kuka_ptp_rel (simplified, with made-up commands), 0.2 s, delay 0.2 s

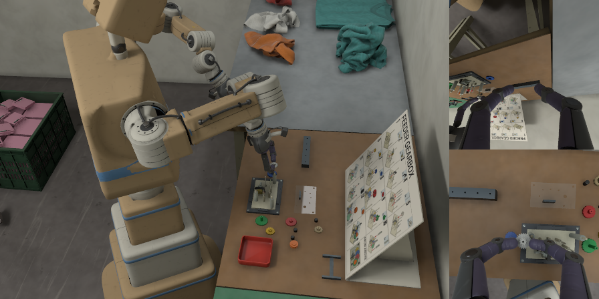R joints 98 -1 -117 98 -73 -12 -53, 401 -116 71, 28 -14 -95, -47 -88 -1, 16, tips 0 -18 130, 0 15 131. L joints 71 43 -87 123 -48 -36 15, 408 113 108, 46 -46 -76, 71 71 0, 35, tips 0 26 146, 0 -25 147. Torso joints 497. Base. Camera -67 -1200 1196, 21 72 -66, 94 -33 -7

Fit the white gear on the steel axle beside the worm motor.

R: PTP_REL {A1 -0.75, A2 -0.70, A3 -1.48, A4 0.90, A5 0.63, A6 -1.13, A7 2.60}
R: GRIP(1.6)
L: PTP_REL {A1 -0.15, A2 -0.01, A3 -0.01, A4 -0.12, A5 0.14, A6 -0.03, A7 -0.20}
L: GRIP(34.4)
